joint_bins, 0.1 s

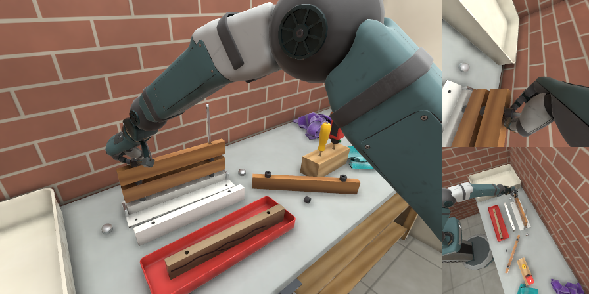R joints -23 41 81 10 -47, 731 265 176, 47 -28 -84, 52 85 1, 7, tips 14 32 124, 15 63 125, 7 44 67. Torso joints 616. Base. Camera 105 299 527, 79 -39 -48, -46 -89 -3

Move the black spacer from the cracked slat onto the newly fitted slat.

128 128 128 128 128 0 128 128 128 128 128 128 128 128 128 128 128 128 128
